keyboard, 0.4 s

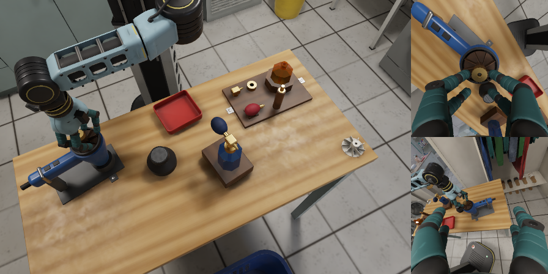R -605 413 459, 52 60 -61, -86 34 -39, 112, tips 19 -66 131, 19 66 131, -19 66 131, -19 -66 131. L -328 631 337, 0 100 0, 25 0 97, 30, tips 19 23 131, 19 -23 131, -19 -23 131, -19 23 131. Base. Camera 824, -3 89 46, 100 4 0

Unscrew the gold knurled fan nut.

L> a3 s3 e13 x10 thumb 0 -5 0 index 0 6 0 middle 0 6 0 ring 0 -5 0
